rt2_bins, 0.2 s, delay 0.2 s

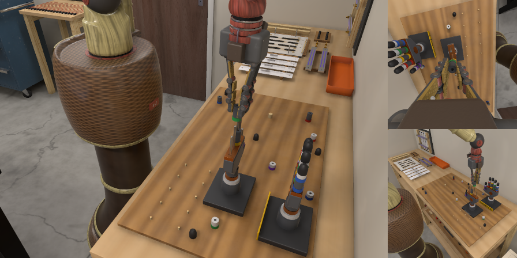R 598 -211 326, -1 0 -100, -100 8 1, 17. Base. Camera 783 -794 693, -37 72 -58, 89 46 0

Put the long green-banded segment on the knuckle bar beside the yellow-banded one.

0 129 128 122 128 128 128 227 128 128 128
